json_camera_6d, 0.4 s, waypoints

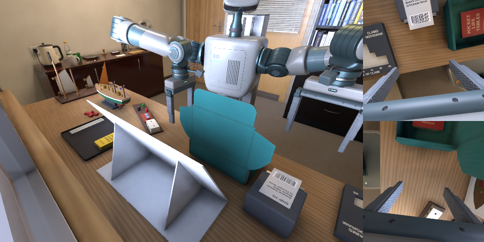R 0 -26 781, 2 86 52, -68 39 -62, 104. L 392 45 543, 1 85 52, -69 -37 63, 128. Base. Camera 492, -1 -85 -52
{"right": {"position": [0.000, -0.026, 0.781], "rotation": [0.730, 0.341, -0.592, -0.683, 0.388, -0.619], "gripper": 0.104}, "left": {"position": [0.392, 0.045, 0.543], "rotation": [-0.726, 0.365, -0.582, -0.687, -0.369, 0.626], "gripper": 0.128}, "base": [0.000, 0.000, 0.000]}

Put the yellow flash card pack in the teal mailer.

{"right": {"position": [-0.173, -0.003, 0.776], "rotation": [0.726, 0.353, -0.591, -0.688, 0.386, -0.615], "gripper": 0.108}, "left": {"position": [0.392, 0.045, 0.543], "rotation": [-0.726, 0.365, -0.582, -0.687, -0.368, 0.626], "gripper": 0.128}, "base": [0.000, 0.000, 0.000]}
